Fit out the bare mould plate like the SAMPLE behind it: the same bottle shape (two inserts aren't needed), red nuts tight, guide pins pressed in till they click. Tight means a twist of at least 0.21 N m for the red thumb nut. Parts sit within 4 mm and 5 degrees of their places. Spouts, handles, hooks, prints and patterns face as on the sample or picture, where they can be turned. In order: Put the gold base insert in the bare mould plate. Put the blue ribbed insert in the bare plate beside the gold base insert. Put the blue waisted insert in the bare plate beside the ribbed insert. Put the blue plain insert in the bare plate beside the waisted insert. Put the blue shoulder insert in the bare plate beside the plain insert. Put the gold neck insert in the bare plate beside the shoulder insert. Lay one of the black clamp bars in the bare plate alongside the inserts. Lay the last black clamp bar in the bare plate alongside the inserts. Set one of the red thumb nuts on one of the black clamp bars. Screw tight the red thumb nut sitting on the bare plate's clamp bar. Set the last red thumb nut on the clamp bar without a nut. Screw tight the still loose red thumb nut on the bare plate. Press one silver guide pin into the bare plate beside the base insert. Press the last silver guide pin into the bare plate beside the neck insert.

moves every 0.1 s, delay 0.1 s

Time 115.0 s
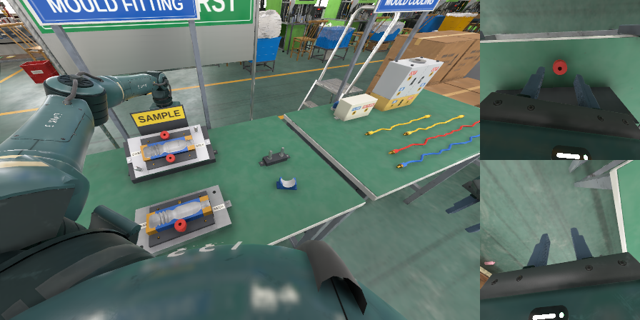C546 R644603293500600500489500599039e631541221 L423611401500600500599500511053e417539329 E524546

L500520500
L500516500
L500511500500500500473
L500506500
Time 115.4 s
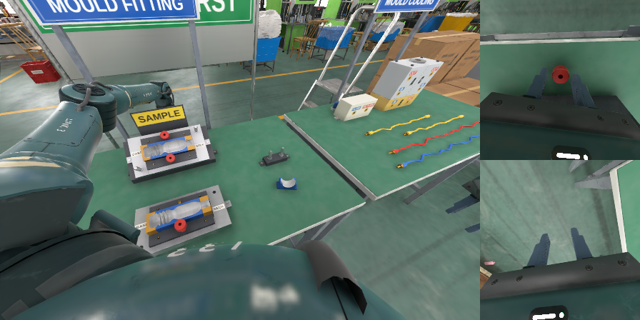C546 R644603293500600500489500599039e631541221 L423618401499600500599501511039e419543329 E524546

L500502500
hold
hold
hold
L501490501
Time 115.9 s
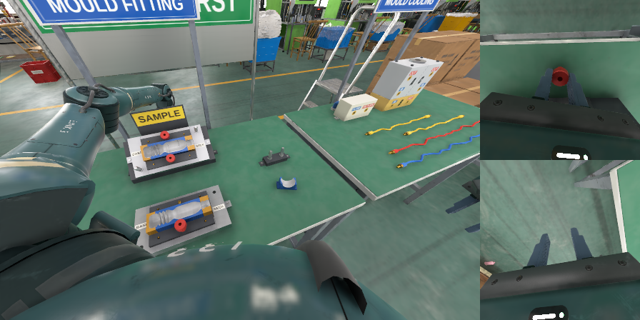C546 R644603293500600500489500599039e631541221 L423619401499600500599501511027e420543329 E524546

L503480501
L507473502500499499500
L511471504500497499500
L515469505499497499500
